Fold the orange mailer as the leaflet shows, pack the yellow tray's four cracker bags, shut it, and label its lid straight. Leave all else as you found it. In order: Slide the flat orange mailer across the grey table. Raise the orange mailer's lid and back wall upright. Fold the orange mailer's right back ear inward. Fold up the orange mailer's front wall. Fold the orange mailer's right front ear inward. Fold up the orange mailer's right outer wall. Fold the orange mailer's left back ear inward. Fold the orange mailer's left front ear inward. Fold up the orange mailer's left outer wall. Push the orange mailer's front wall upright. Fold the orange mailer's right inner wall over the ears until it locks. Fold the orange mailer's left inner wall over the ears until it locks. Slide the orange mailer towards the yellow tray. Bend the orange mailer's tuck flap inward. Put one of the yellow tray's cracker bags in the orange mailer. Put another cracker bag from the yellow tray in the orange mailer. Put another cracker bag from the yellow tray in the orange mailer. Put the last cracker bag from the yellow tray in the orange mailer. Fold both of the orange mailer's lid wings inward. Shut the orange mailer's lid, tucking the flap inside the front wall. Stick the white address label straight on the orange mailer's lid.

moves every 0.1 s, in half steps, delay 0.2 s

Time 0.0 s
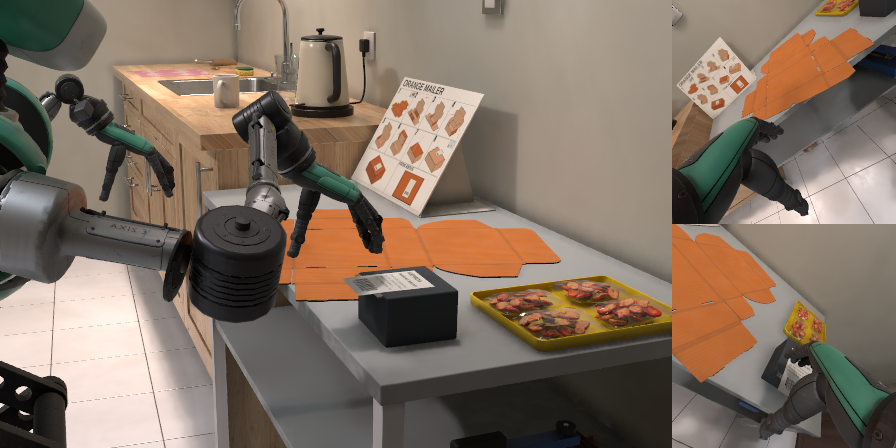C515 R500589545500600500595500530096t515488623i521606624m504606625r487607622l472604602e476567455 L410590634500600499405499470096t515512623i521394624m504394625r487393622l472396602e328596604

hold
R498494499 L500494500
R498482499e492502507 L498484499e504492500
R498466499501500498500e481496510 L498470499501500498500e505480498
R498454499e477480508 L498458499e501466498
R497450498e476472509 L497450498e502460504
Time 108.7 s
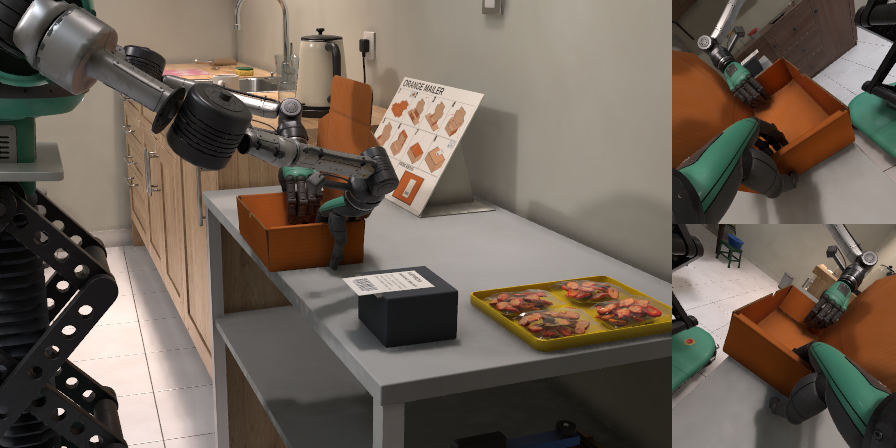C515 R499615613485599507460487591039t515520624i521574625m504573625r488573622l473576610e458545539 L480611672494600493474505596039t516476624i521424625m504420625r488424621l473424609e400540701

R492406502498510495500t500484500i500516500m500516500r500515500l500514498 L499510511t500497500m500502500l500502500
R488412505497518494500t500482500i500517500m501517500r500516500l500514496 L499508511t500497500i500504500m500502500r500501500l500502500
R483434509495526493500t500482500i500514501m501517500r500516500l500512495 L498504508496502500500t500495499i500505499m500502500
R478460515494528490500t500485499i500514499m500516500r500513500 L499502506491502500500t500494499i500506499m500503500l500502500
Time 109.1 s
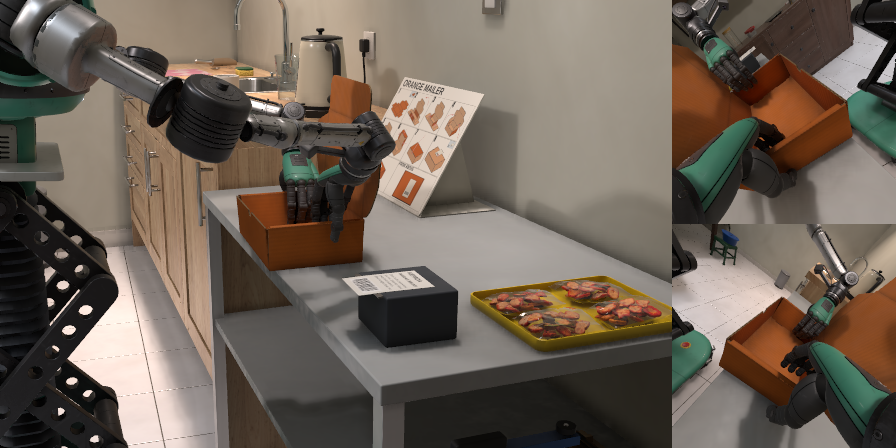C515 R498598614489599507465490593067t515506624i521588626m504588625r488588622l473590609e459541531 L480614674492600494475504597033t516473623i521427625m504424625r488424621l472427609e402541699

R471482523494530490500t500491498i500509498l500508496e498482467 L499500506490500497500t500493499i500506499m500503500r500501500l500502500
R463494532494530490500t500496499r500506500l499505497 L499498506490500497500t500493499i500507499m500503500
R451498541494530490500 Lt500492499i499508499m500503500r500501500l500502500
R442500550496528491500 L500498500498500499500t501491498i499510499m500503500r500501500l500502500
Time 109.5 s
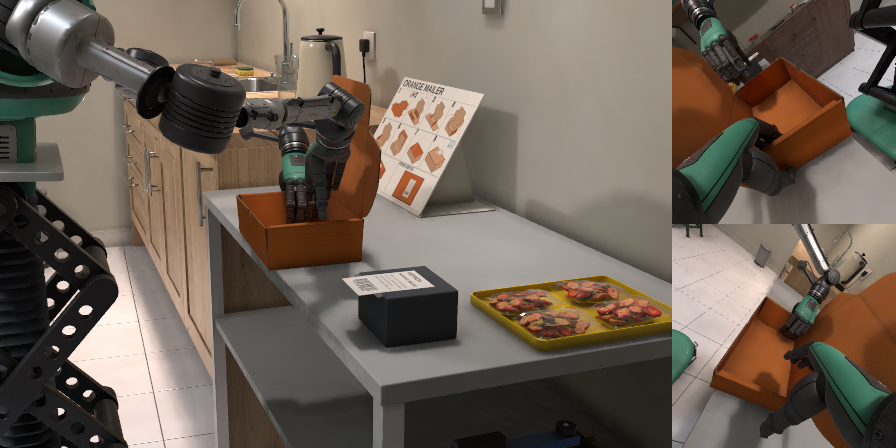C515 R493591617498600504485496599096t515489623i521604625m504606626r488603622l472602603e459536521 L479614675494599488475510596027t516470623i521429625m504427625r488425621l472429609e402542698

R437500558496528491500 Lt501489497i499511498m500504499r500502500l500503500
R436500560496528491500 Lt501487496i500512497m500504499l500503500
R459500539499518493500 L500500500t501485496i500512497m500504499r500502500
R486500513 Lt501484495i500513497m500504499r500502500
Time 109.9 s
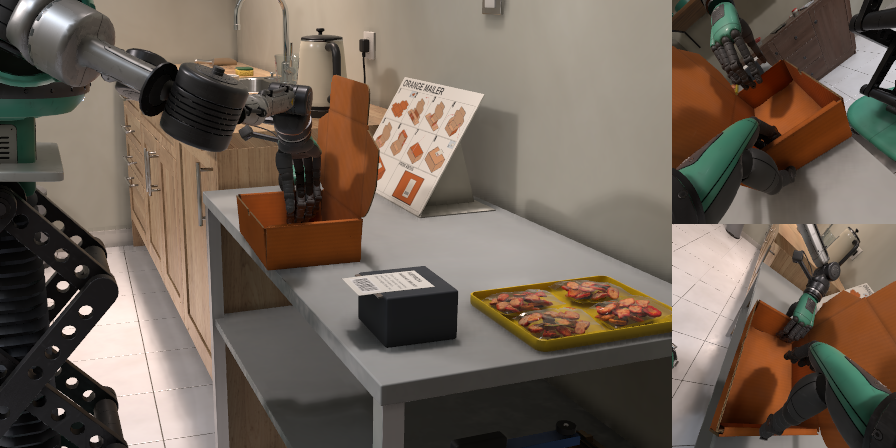C515 R481591629505600499506500600096t515488623i521604625m504606626r488607622l472602604e459536522 L479614675494599486476512596025t515469623i521430626m504429625r488427621l472432609e402542698

R500500500 Lt502484495m500504499l500501500
Rt500503501i500498501m500497500r500497500l500497502 Lt502483494i499514496m500505499r500502500
Rt500508502i500492501m500491500r500492500l500492504 Lt502481494i499515496r500502500l500501500
Rt500511501i500489500m500488499r500489500l500490505 Lt502480493m500505499r500502500
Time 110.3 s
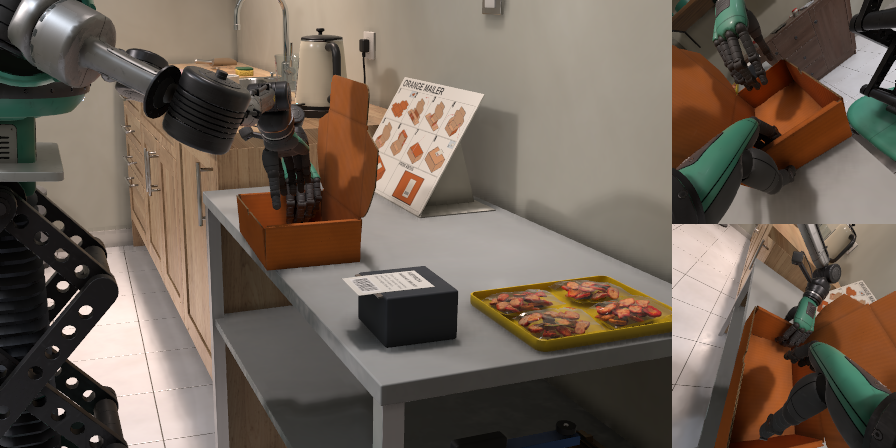C515 R478591632508600499511500599096t515488623i521604625m504606626r488607622l472601604e460537525 L479614675494599486476512596023t515468623i521431626m504430625r488429621l472433609e402542698

Rt500512501i500489500m500489500r500489500l500490504 Lt502479492i500516495m500506498r500502500
Rt500510499i500491499m500488500r500489500l500490502 Lt503478491i499517495r500503499l500501500
Rt500510500i500489500m500488501r500489500l500488501 Lt503477491m500507498
Rt500511500i500489500m500488500r500489500l500489500 Lt503476491i499518495
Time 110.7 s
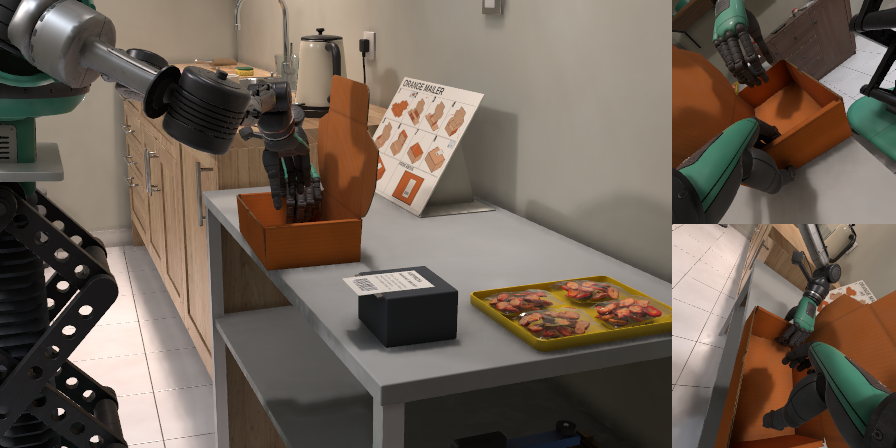C515 R478591632507600499511500599077t515501625i521591626m504593625r488594622l472590609e460537525 L479614675494599486476512596022t515468623i521431625m504431625r488431621l472434609e402542698

Rt500512500i500488500m500488500r500489500l500496499 Lt503475490r500502500l501502500
Rt500510500i500495500m500495500r500489500l500497500
Rt500508500i500495500m500494500r500495500l500498500 Lt503473489i500519494m501507498
Rt500503500m500496500r500496500
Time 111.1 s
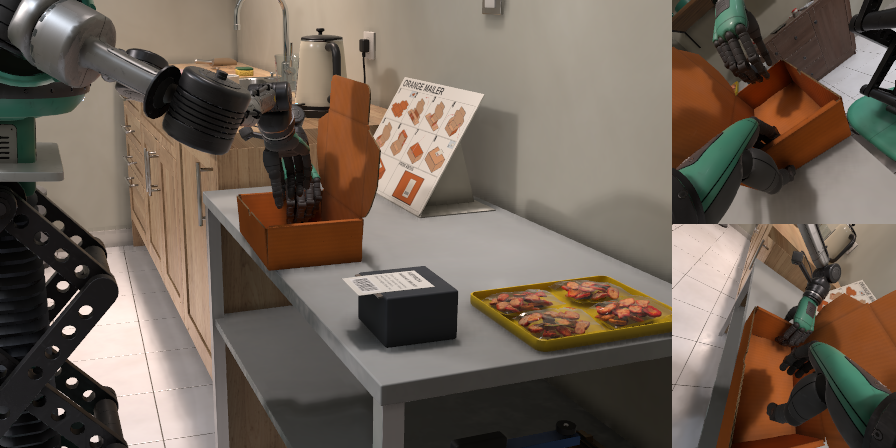C515 R478591632507600499511500599049t515514625i521577626m504578626r488580622l472578609e460537525 L479614675494599486476512596021t515468623i521432626m504431625r488432621l472435609e402542698

Rt500499500i500499500m500499500
Rt500506499i500496499m500498499
Rt500502500i500499500m500499500 Lt502475489r500503500l499501500
Rt500504500i500497500m500498500 L498500499502500501500
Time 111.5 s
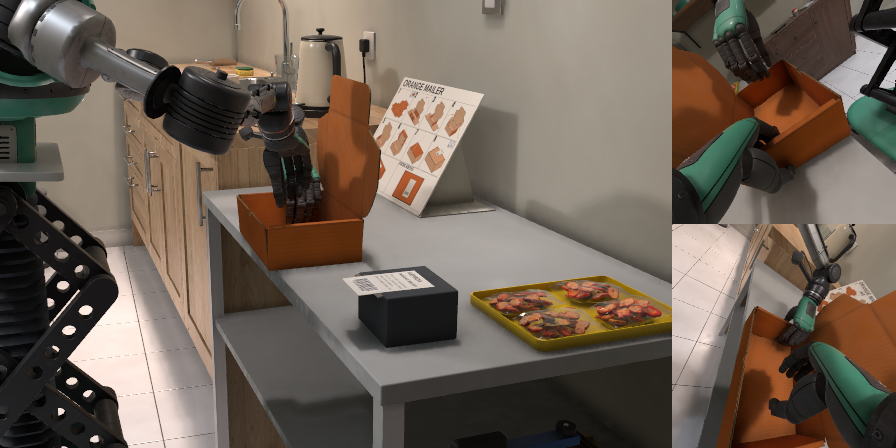C515 R478591632507600499511500599042t515518625i521574626m504575626r488574622l472576609e460537525 L479614675494599486476512596019t516466623i522433625m504433625r488432621l473435609e402542698

Rt500499500i500501500 L499506497511500504500e504488505
L502512497522500506500r500503499
L501512498519500504500
Rm500501500 L500512500510500503500
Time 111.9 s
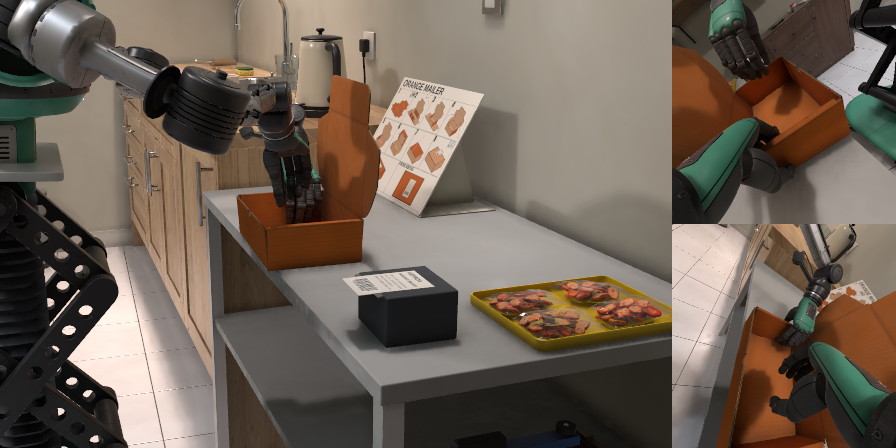C515 R478591632507600499511500599036t515521624i521572625m504573625r488574622l472576609e460537525 L479614675493599491476507597017t516466623i522434625m504433624r488434621l472436609e402541699

hold
hold
Li498515496m500503500r500501500l501500500
hold
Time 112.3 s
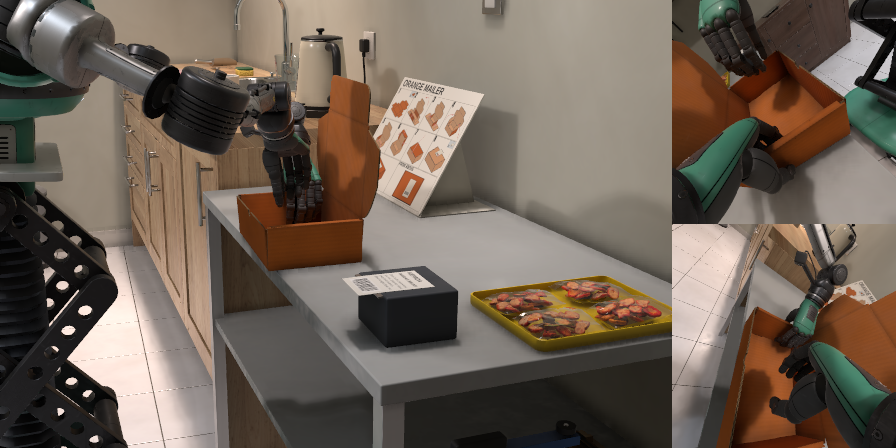C515 R477591632508600499511500599038t515521624i521573625m504574625r488574622l472576609e460537525 L480614675491600497475501597017t516467623i522435625m504434624r488435621l472436609e403540699

hold
R504502500
hold
R502502501
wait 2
L502502501500500500500
hold
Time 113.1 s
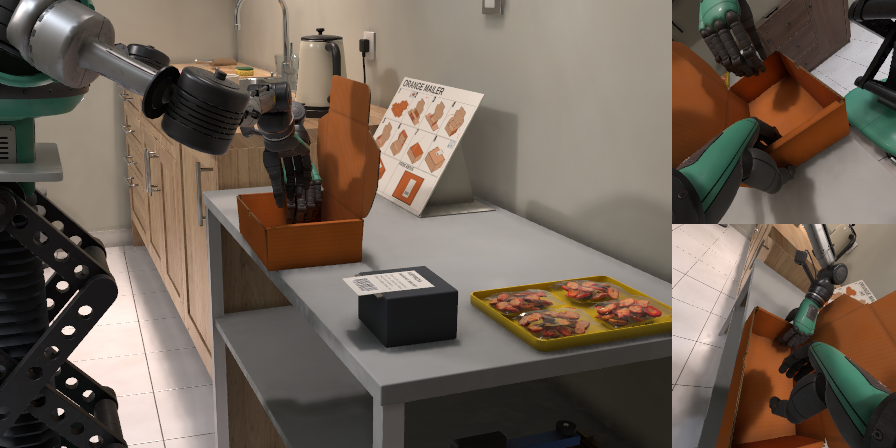C515 R478591632508600499511500599038t515521624i521573625m504574625r488574622l472576609e460537525 L479614675491600497476501597017t516466623i521434625m504434624r488434621l473436609e403540699

hold
L500502500
hold
L500500500500500500500
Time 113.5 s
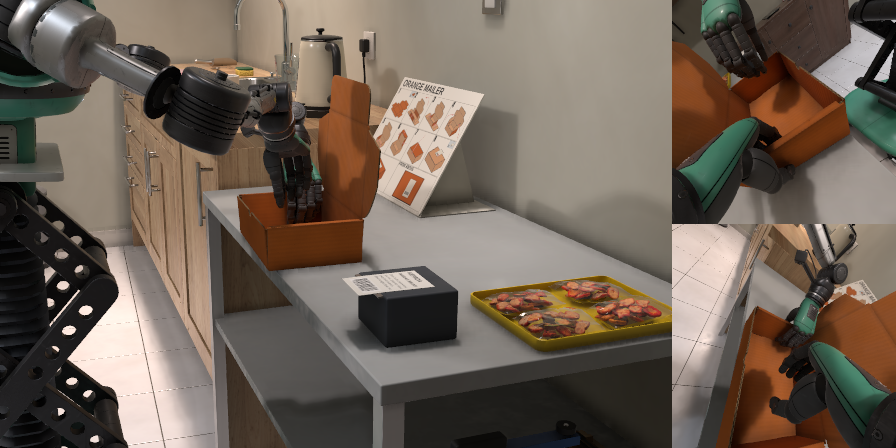C515 R478591632507600499511500599038t515521624i521573625m504574625r488574622l472576609e460537525 L480614675492600496476502597017t515466623i521434625m504434624r488434621l473436609e403540699

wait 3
Lt503477491i500514496m500505499l500501500
Lt501491498i500505499m500502500r500501500
Lt500501500i500499500m500499500r500499500l500499500
Lm500498500l500498500
hold
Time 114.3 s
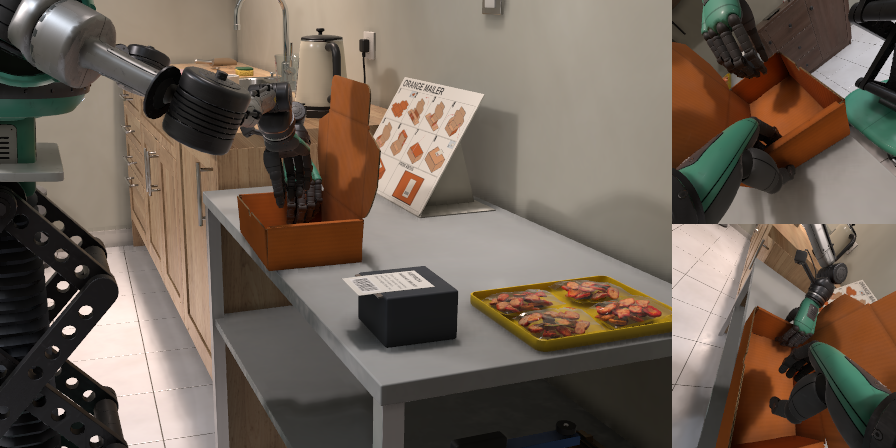C515 R478591632507600499511500599038t515521624i521573625m504574625r488574622l472576609e460537525 L480614675492600495476502597019t515468624i521434625m504434625r488434621l473437609e403540699

Lr500499500
hold
L499502502502500501500
L497506501t500503501i500499500m500501501r500501500l500502500
L497506501498500499500m500504501r500504500l500505500
L498502503490500497500t500502500m500499500l499500500
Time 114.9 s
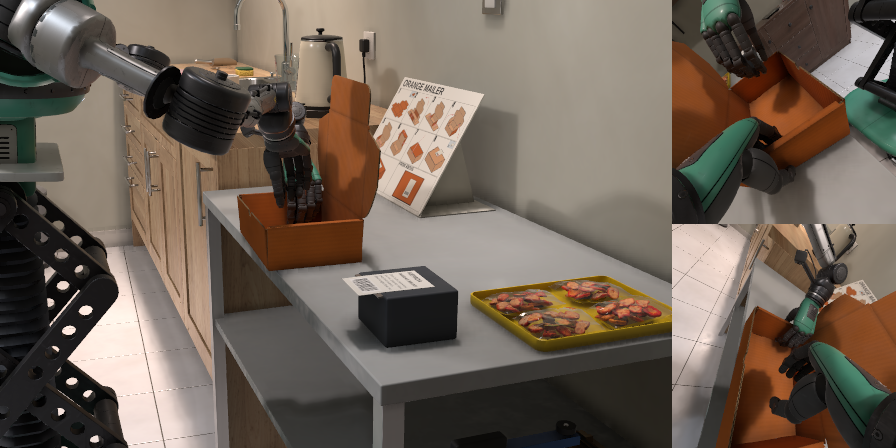C515 R478591632507600499511500599038t515521624i521573625m504574625r488574622l472576609e460537525 L480614675491600496476502597022t515469624i521432625m504432625r488433621l473435609e403540699

L499500506484500496500t501490497i500506499m500501499
L498500503484500496500t502478493i500512497m500504498r500502499l500497500
L500498500490500497500t503470488i500516495m500507497r500504499
L500498500
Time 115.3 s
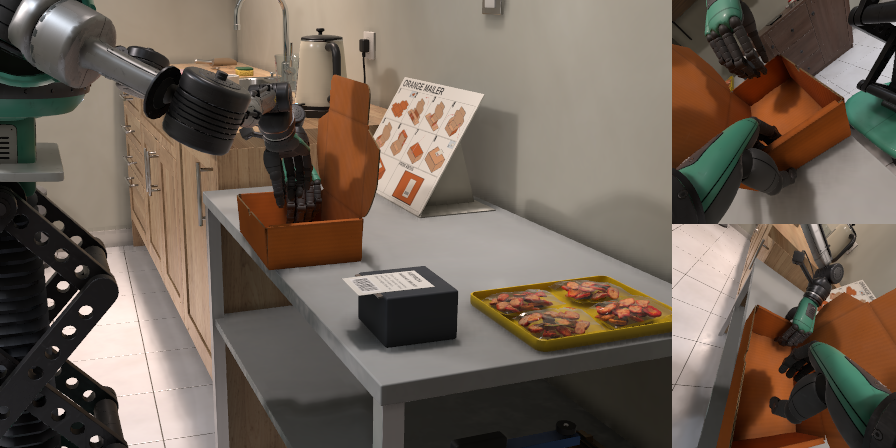C515 R478591632507600499511500599038t515521624i521573625m504574625r488574622l472576609e460537525 L479615676493599490476508597023t515471624i521433625m504432625r488435622l472436609e402541699

Lt502475490i499516495m500507498r501505499l500501500
Li499516495r501505498
Li499516495m500506498
Lt502477490i499516495m500506498r500504499l500501500
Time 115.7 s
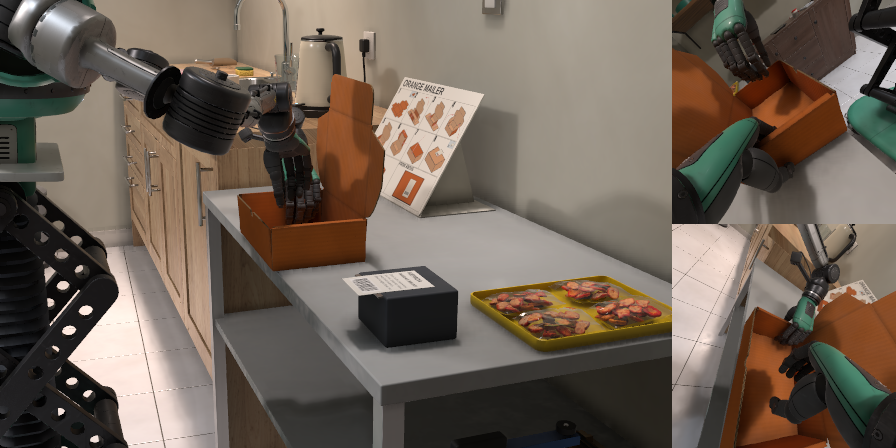C515 R478591632507600499511500599038t515521624i521573625m504574625r488574622l472576609e460537525 L479614675494599486476513596013t516463622i521435625m504435624r488436621l473435609e402542698

hold
hold
Li500514495m501505499r500503499l500502500
hold
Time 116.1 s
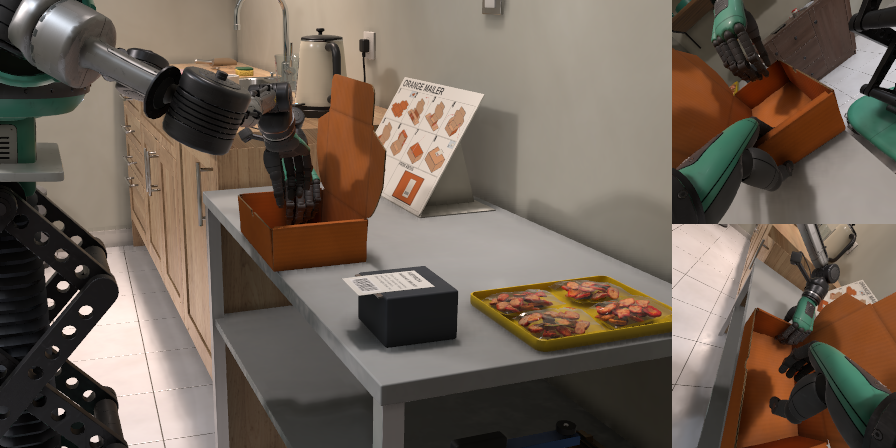C515 R478591632507600499511500599038t515521624i521573625m504574625r488574622l472576609e460537525 L479615676494599486476512596006t515460622i521439624m504438623r488439620l473436609e402542698

Lt503480492
Lt501490496i499506498m500502499r500501500
Lt500501500i499499500m499499500r500499500l500499500
Lt500502500i499498500m499498500r500498500l500497500
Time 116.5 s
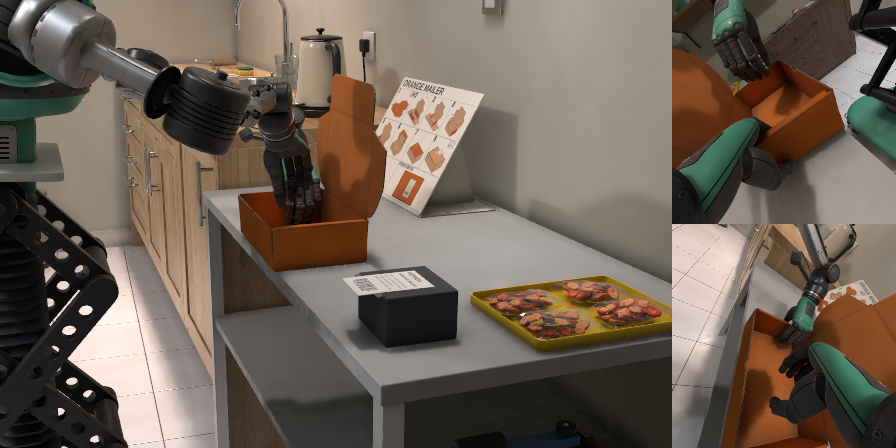C515 R478591632507600499511500599038t515521624i521573625m504574625r488574622l472576609e460537525 L479614676494599486476512596004t516459622i521440624m505440624r488440620l473438609e402542698

Lt500502500i500498500m500497500r500497500l500496500
Lt500502500i500498500m500497500r500497500l500496500
Lt500502500
Lm500501500
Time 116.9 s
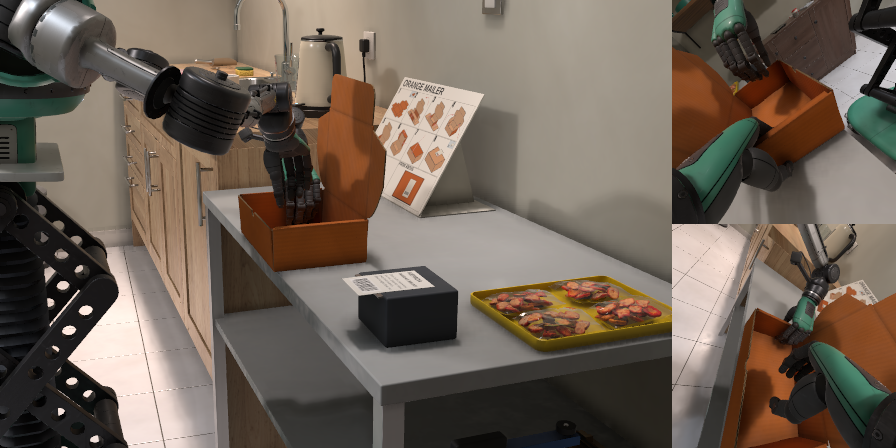C515 R478591632507600499511500599038t515521624i521573625m504574625r488574622l472576609e460537525 L479614676494599486476512596009t515462622i520437624m504438624r488438620l473436609e402542698

Lt500506501m500500501r500498501l500498500
Lt500507502i500499501m500499501r500498501
Lt500507502m500498501r500498501
Lt500505502i500499501r500498500l499499500
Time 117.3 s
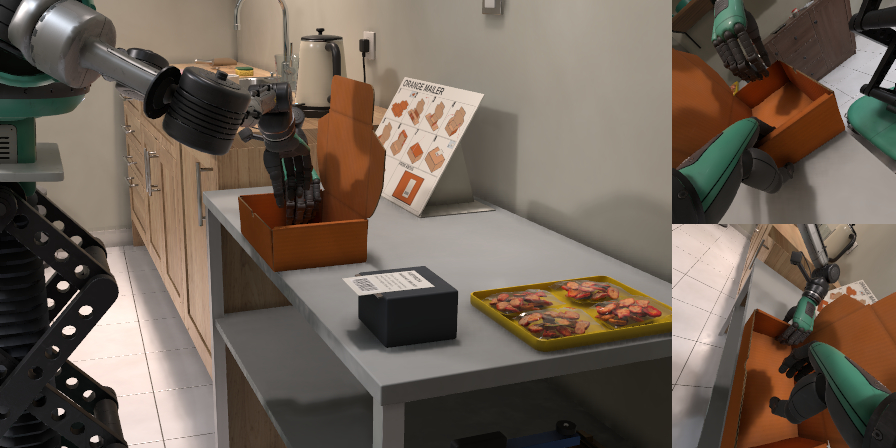C515 R478591632507600499511500599038t515521624i521573625m504574625r488574622l472576609e460537525 L479614675494599486476512596015t515466623i521436624m504436624r488436621l473432609e402542698

Lm500499500
L501502498508500502500t500502500i500499500m500499500r500499500
L500504496521500507500t500498500i500501500
L500502496518500505500t500494500i500505500m500504501r500504501l500505500
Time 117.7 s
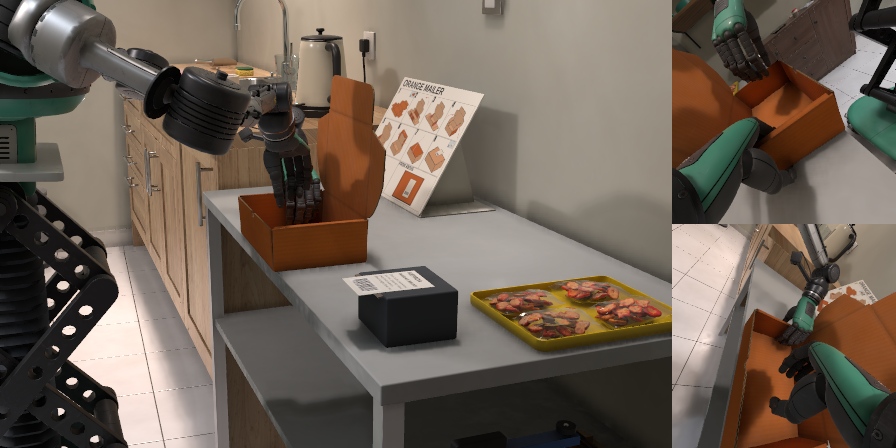C515 R478591632507600499511500599038t515521624i521573625m504574625r488574622l472576609e460537525 L479615676494599487476512596023t515472625i521434625m504435625r488433621l472431609e402542698

L500500500500500500500m500504500
L498500503489500496500t500495500i500505500m500505500r500505500l500505500
L498498503484500496500t500495500i500501500m500506500r500506500l500505500
L501498503488498498500t500495500r500506500l500505500
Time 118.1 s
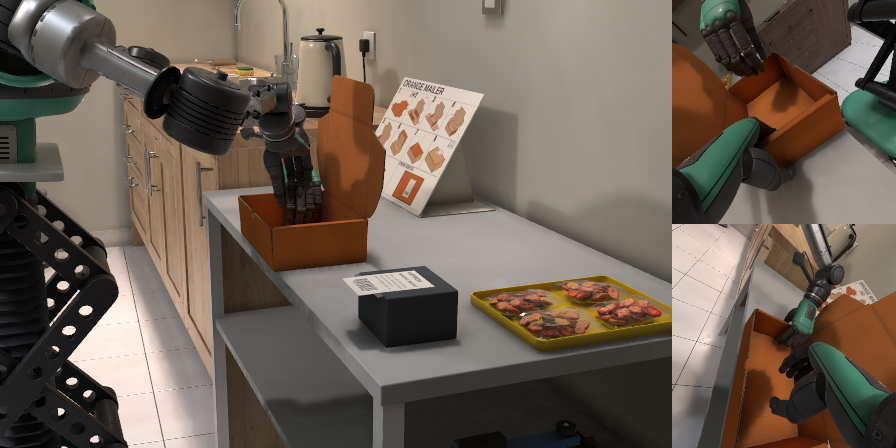C515 R478591632507600499511500599038t515521624i521573625m504574625r488574622l472576609e460537525 L479615675493599491476506597013t515466625i521439626m504438625r488437622l472436609e403541699

L500500500494500499500t500495500m500505500r500505500l500505500
Lt500498499i500502500m500501499r500505500l500505500
Lt501486495i500508498m500504498
Lt503475488i500513495m500506496r500504498
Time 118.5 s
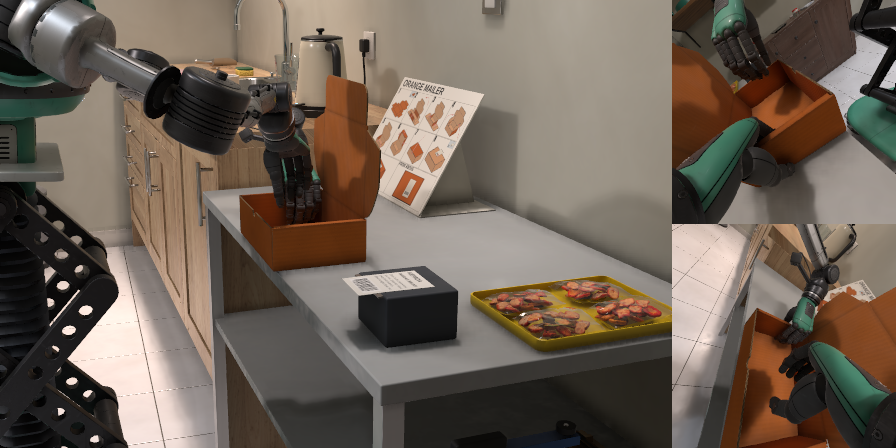C515 R478591632507600499511500599038t515521624i521573625m504574625r488574622l472576609e460537525 L479615676494599486476512596008t515463625i521439626m504442626r488443622l472441609e403542698

Lt504470485i499515494m501508496r501506498
Li499514494l501502499
Lt503472487i499515494m501508497r501505498
Li500516494r500505498l500501500
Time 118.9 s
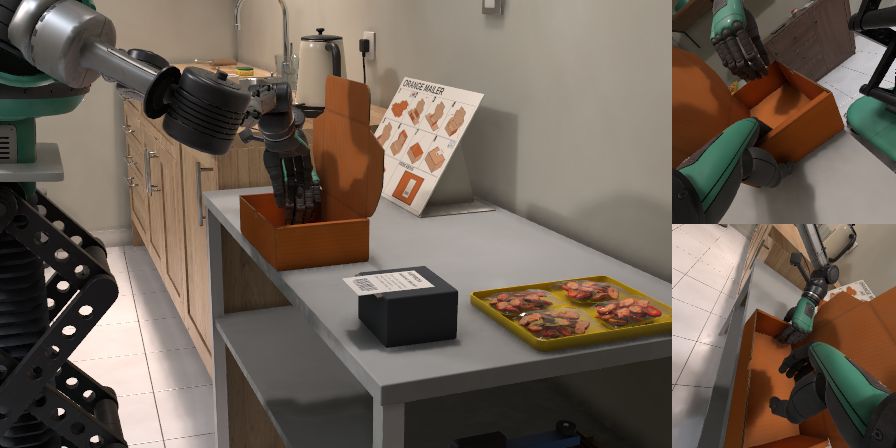C515 R478591632507600499511500599038t515521624i521573625m504574625r488574622l472576609e460537525 L479615675494599486476512596003t516461624i520441625m504443625r488444622l472444609e403542698

hold
Rt500499500i500501500 L500498500m500508496r500504498
R497478505503508499500t500493500i500507500m500506500r500506500l500506500
R493448512511520497500t500488500i500512500m500512500r500512500l500512500
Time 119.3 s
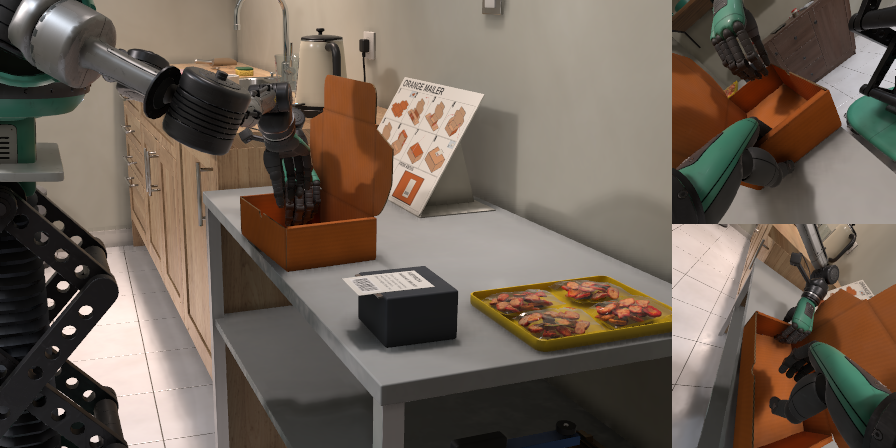C515 R478591632507600499511500599038t515521624i521573625m504574625r488574622l472576609e460537525 L479615675494599486476512596003t516460624i521441625m505443625r487446622l473445609e403542698

R490428517518528496500t500484500i500516500m500516500r500514500l501512499
R487426518521532496500t500482500i500516500m500517500r500516500l501512497
R487428518519532495500t500483500i500517500m500517500r500518499l500512496
R489430519519530495500t500485499i500512500m500516500r500516499l500512495
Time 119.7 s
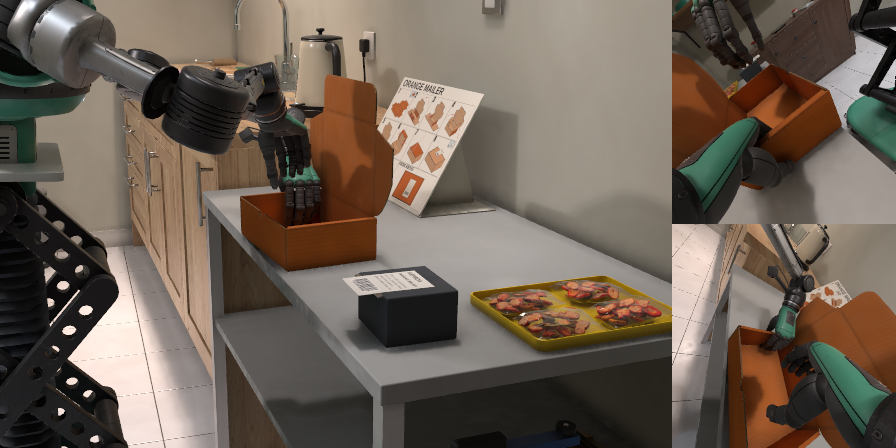C515 R477580635510599507527491596066t515507624i521588625m504588626r488587622l473588609e459537524 L479615675494599486476512596003t516461624i521441625m504443625r487446622l473445609e403542698

R491432520518530496500t500490499r500511499l499509496 Lt501473487l500501500
R493436521518530496500i500505499l499506497
R490438522519530495500r500502500e505506528
R490440522519530495500e505506532
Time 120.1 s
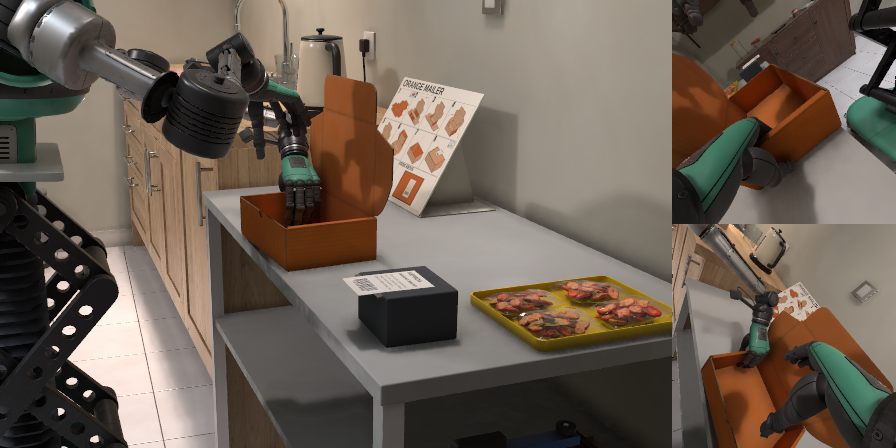C515 R475565640516597518548476585096t515489623i521603625m504606626r488606621l472602603e459538525 L479615675494599486476512596003t516461624i521441625m504443625r487446622l473446609e403542698

R493444521517530494500e506506542
R497450521514532492500
R502454524511532488500
R512454528511532485500
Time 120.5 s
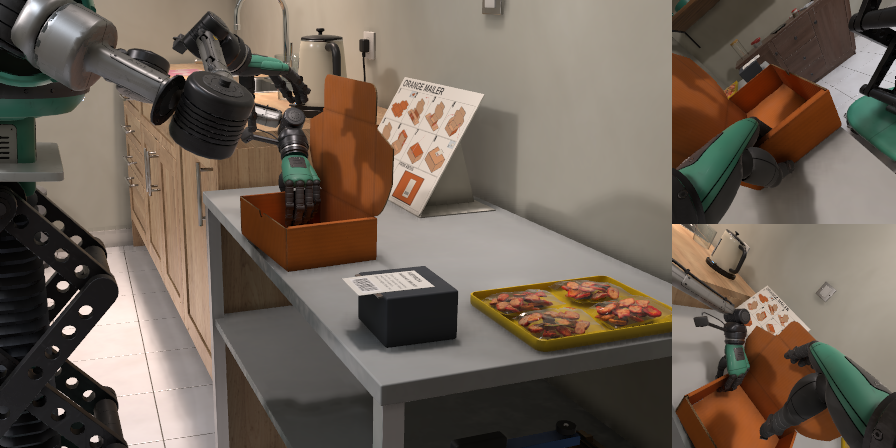C515 R473552645526593526564463567096t515488623i521605624m504606626r488607621l472604602e460540532 L479615675494599486476512596003t516461624i521441625m504443625r487446621l473446609e403542698

R520458530509532484500
R526464531508532486500
R535472531508530486500
R545486530508528486500e499486550
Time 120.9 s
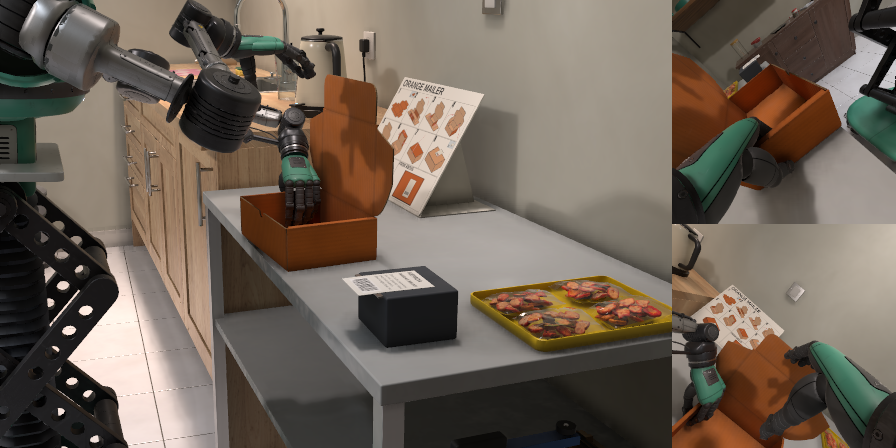C515 R477542651541588525574452547096t515488623i521605624m504606626r488607621l472604602e461540546 L479615675494599486476512596003t516461624i521441625m504443625r487446621l473446609e403542698

R562504533506520490500e499488534 Lt500473487i499517493r501504498
R579524536e498494520
R584546534e498504508
R575564529502498497500e494512506
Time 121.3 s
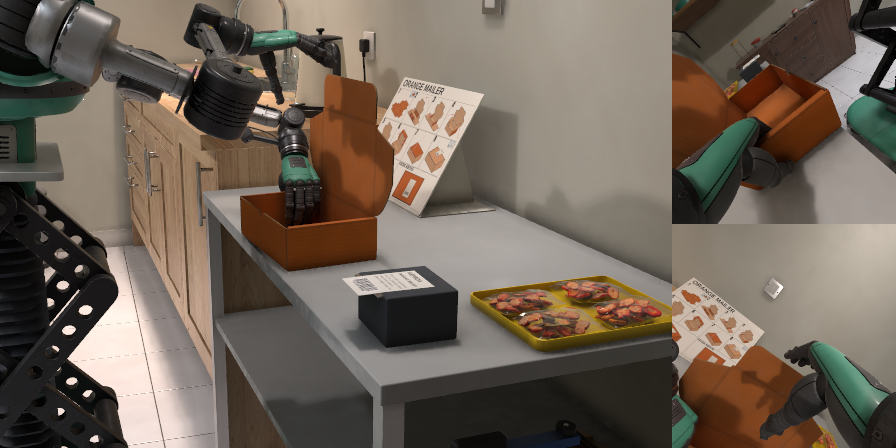C515 R490541658552583521577444531096t515488623i521605624m504606626r488607621l472604602e461537557 L479615676494599486476512596003t516461624i521441625m504443625r487446621l473446609e403542698

R548566516507500488500e490522497
R511552501510500478500
R483540493511498472500
R474530490512498470500
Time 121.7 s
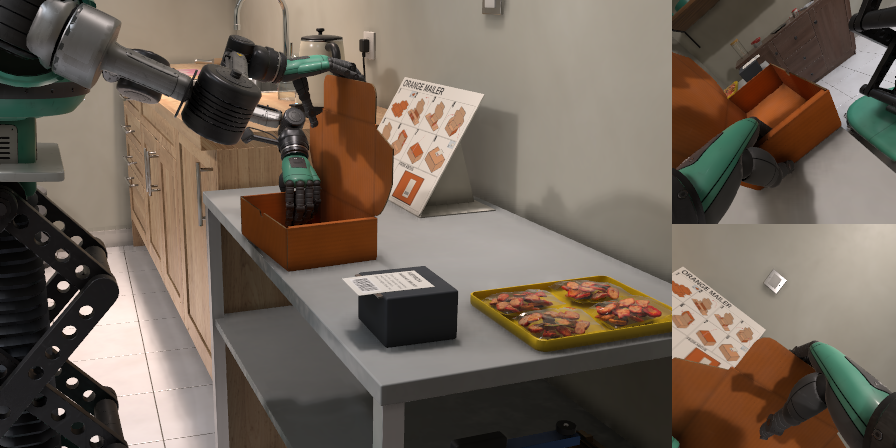C515 R503553663557579523573438529096t515488623i521606624m504606626r488607621l472604602e460539559 L479615676494599486476512596003t516461624i521441625m504443625r488446621l473446609e403542698

R474532490512498470500i500498501l501499501
R478538490511498469500
R480550491511500469500i500495502l501497502e486526492
R480564491511500472500i501493503e483528497
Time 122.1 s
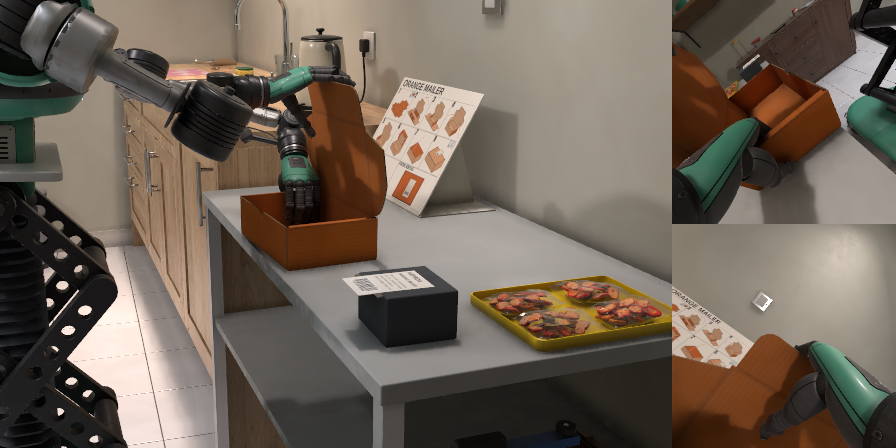C515 R498554661574560530556420522096t515488623i521610623m504606626r488607621l472606601e458545556 L479615675494599486476512596003t516461624i521441625m504443625r488446621l473446609e403542698

R487568495511498472500i501491504e479528504
R496548500511498469500i501493503e481520512 L500500500500500500500
R496536502511500469500 L500500500
R490534501510500474500i500498501 Lt499473487m500507497
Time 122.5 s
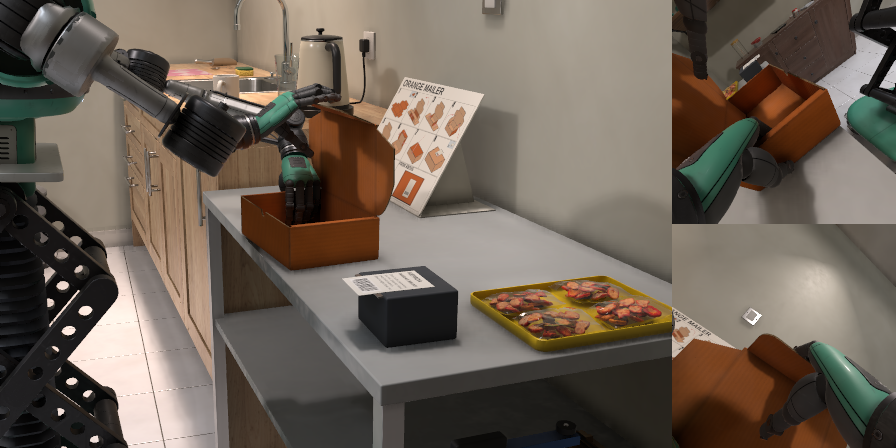C515 R495563659586538535536408514096t515488623i521605625m504606626r488607621l472604602e454550555 L479615675494599486476512596003t516461624i521441625m504443625r488446621l473446609e403542698

R473534499506498481500
R452536496504498489500i499500500
R447544493501500494500
R451556488i500501500l500501500
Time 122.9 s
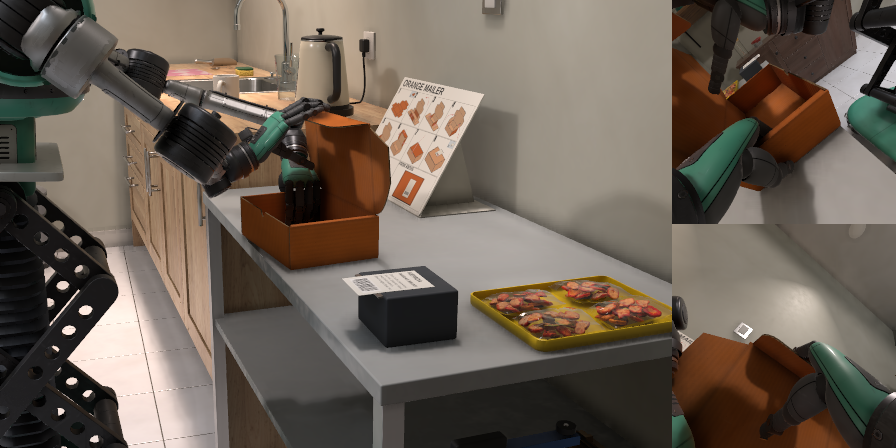C515 R491568660591520537519402507096t515488623i521603625m504606626r488607621l472603603e450554559 L479615676494599486475512596003t516461624i521441625m504444625r488446621l473446609e402542698

R456526484495500509500e493512489
R454476483490500522500e514496467
R450448479486500529500i502495502m501495500e519492458
R440450473485500531500i501497501r500499500l499499500e509498464
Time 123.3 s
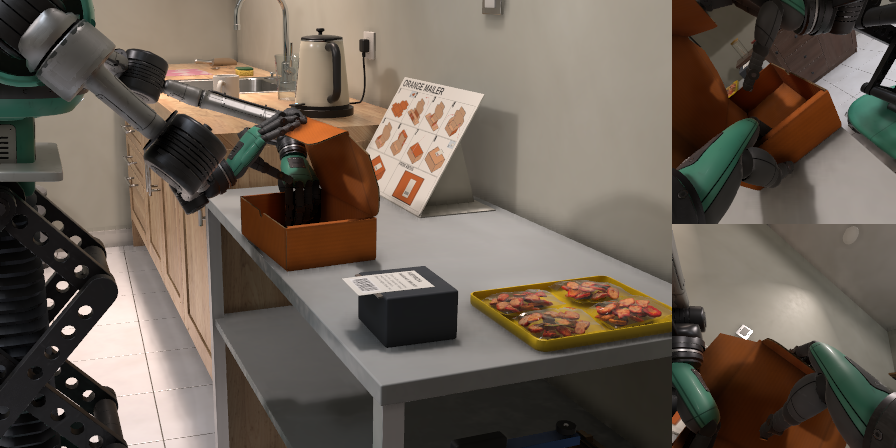C515 R481573657590522537521402508096t515488623i520607623m504609625r488608621l473602603e447558559 L479615676495599486475512596003t515461624i521442625m504444625r488446621l473446609e402542698

R453468473485500531500t500504501i500501500m500495500r500494500l499498501e502500471
R481484480487502532500m500495500e503498479
R503494483487502532500t500504501i499500500m500499500r500495500
R512498479487500532500t500508502i500495502m500499501r500499500
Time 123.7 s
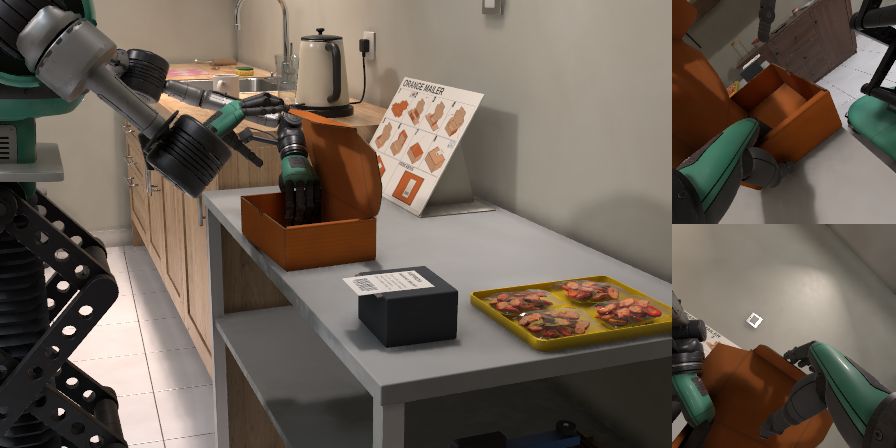C515 R470565652582546534542411517096t515490624i521604625m504603625r488603621l472598605e449557551 L479615675495599486476513596003t515461624i521442625m504443625r488445621l473446609e402542698

R515498474487500532500t500501500i500495501m500499500
R517498466487500532500
R520498461487500532500
R524500458487500532500e513484461
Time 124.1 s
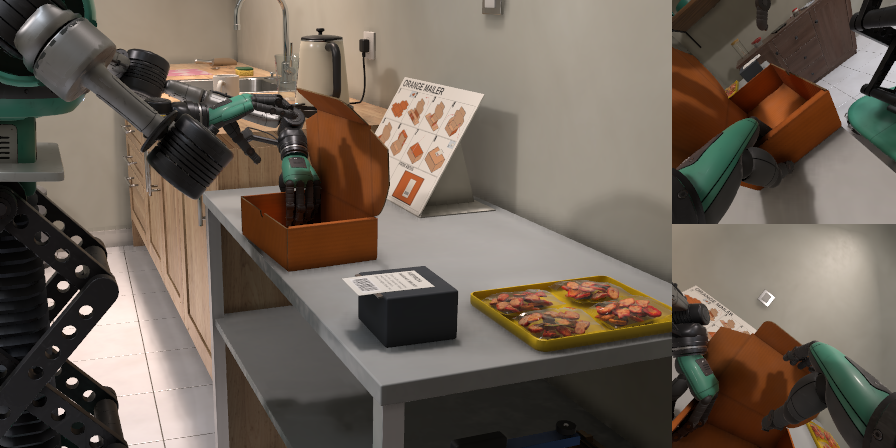C515 R472566647569567528562426525090t515495625i521600626m504601625r488601621l472598606e450556546 L479615675494599486475513596003t515461624i521442625m504443625r488446621l473446609e402542698

R527504453487500532500e513480457
R532506447487500532500e510480450
R535508442487500532500e507478447
R540510438487500532500e505474443
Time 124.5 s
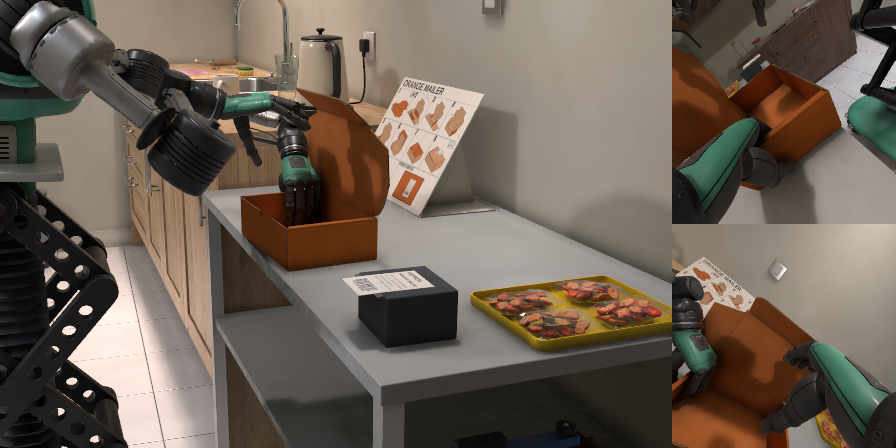C515 R477567637550584520578446532092t515493624i521600626m504600625r488601621l472598606e452553537 L479615675494599486475512596003t515461624i521442625m504443625r488446621l473446609e402542698

R545514433487502532500e501472441
R549518429487502532500e500470440
R553522427487500532500e498468439
R558526422487500532500e496468442
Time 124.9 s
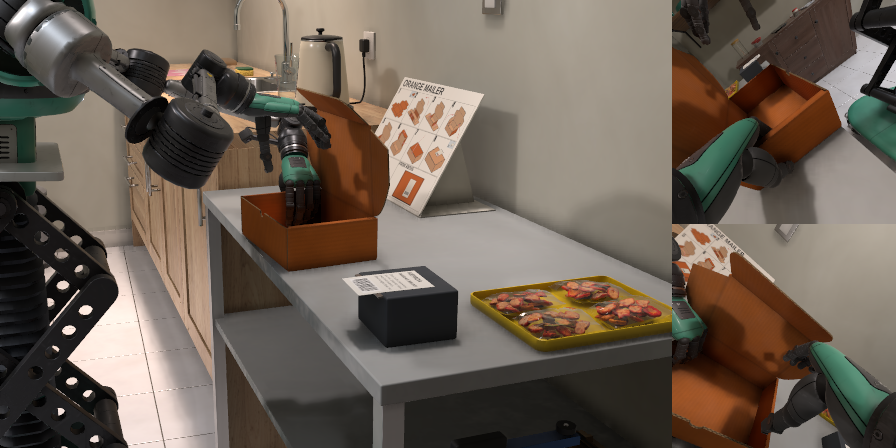C515 R485570622528595511588470536092t515493624i521600625m504600625r488601621l472598606e453548525 L479615675494599486475512596003t515461624i521442625m504443625r488446621l473446609e403542698

R561528422488500530500e495470451
R561530424489500528500e495474460
R545522445493500521500e497482477
R520510477
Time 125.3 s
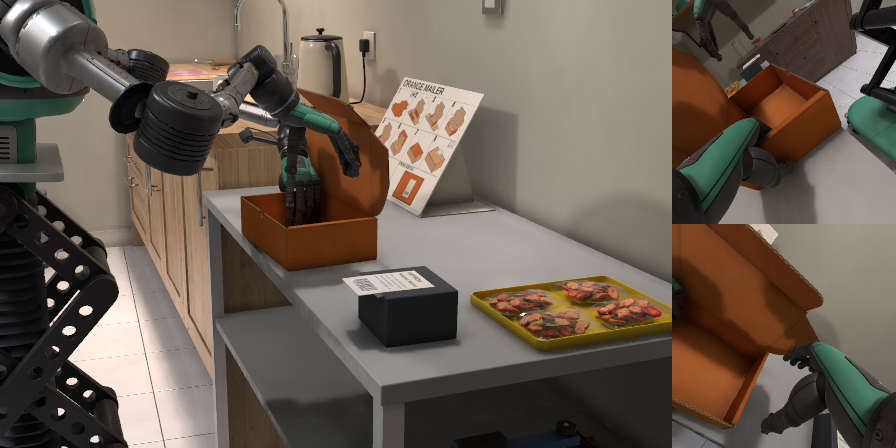C515 R497576605506600502592494538092t515493624i521600625m504600625r488601621l472598606e452541513 L479615675494599486475512596003t515461624i521442625m504443625r488446621l473446609e402542698

R503502495
hold
hold
Lt499474488
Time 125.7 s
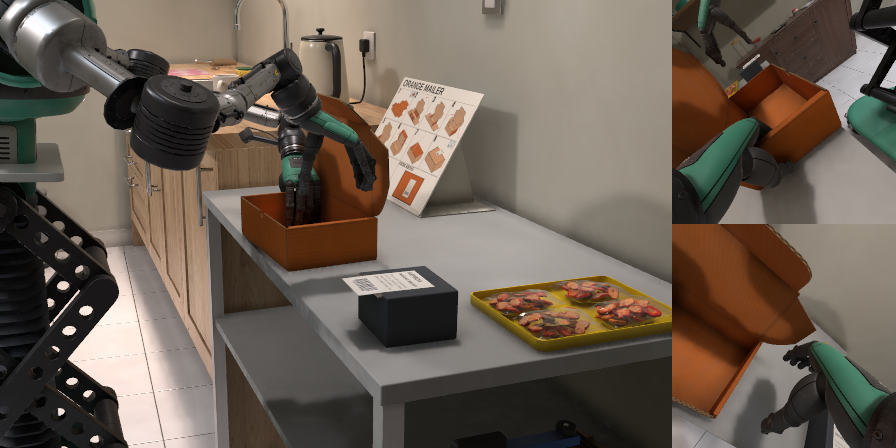C515 R501579600499600500592501538092t515493624i521600625m504600625r488601621l472598606e452539509 L479615675494599486475512596003t515461624i521442625m504443625r488446621l473446609e402542698

hold
R497500501
hold
hold
hold
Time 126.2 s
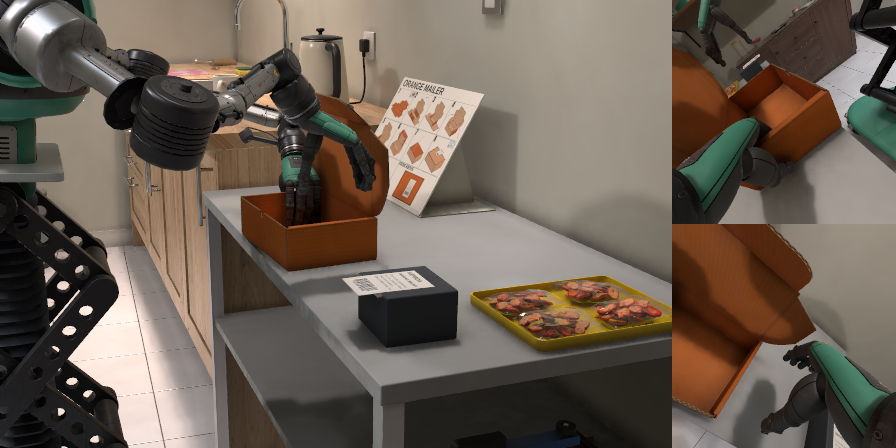C515 R501579600499600500593501538092t515493624i521600625m504600625r488601621l472598606e452539509 L479615675494599486475512596003t515461624i521442625m504444625r488446621l473446609e402542698

B502496500
B507486500
B513473500
B518461500
B522453500
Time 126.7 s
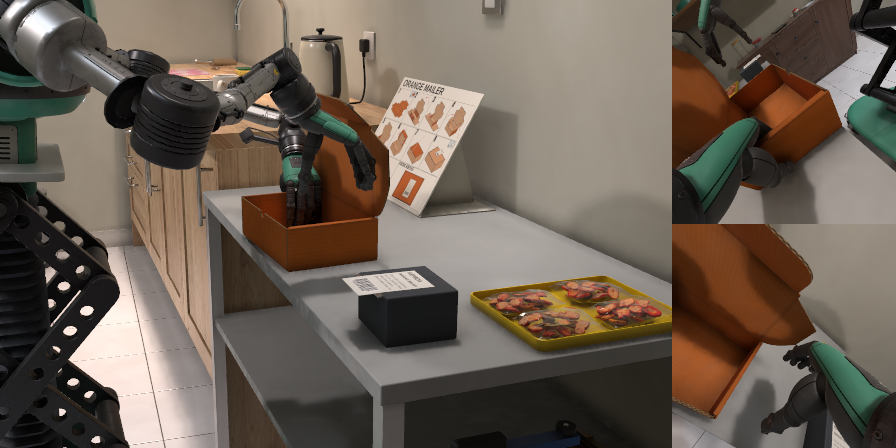C515 R502578599499600499593501538092t515493624i521600625m504600625r488601621l472598606e453539507 L481615674495599485476513596003t515461624i521442625m504444625r488446621l473446609e404542696

B524448500
B525447500
B523451500
B520459500
